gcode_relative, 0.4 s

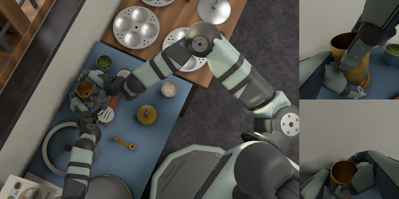R 606 -7 89, 28 55 -79, 90 -44 1, 57, tips 12 2 105, 20 72 105, 6 72 106, -9 34 53. L 607 -2 15, 13 -66 -74, -98 -20 1, 64, tips 13 0 105, 20 -76 106, 7 -77 105, -9 -36 46. Base. Camera 252 125 1272, 13 -19 -97, -80 -61 1

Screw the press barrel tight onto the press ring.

T1 G91 G1 X3.0 Y0.1 Z-0.2 A0.0 B0.7 C34.0 S65.7
T1 M100 (thumb) 0.9 -0.1 -0.8
T1 M100 (index) 0.1 5.0 1.0
T1 M100 (middle) -1.6 3.8 -0.2
T1 M100 (ring) 0.0 0.0 2.9
T2 G91 G1 X-0.1 Y-0.7 Z0.1 A0.0 B0.0 C0.0 S48.9
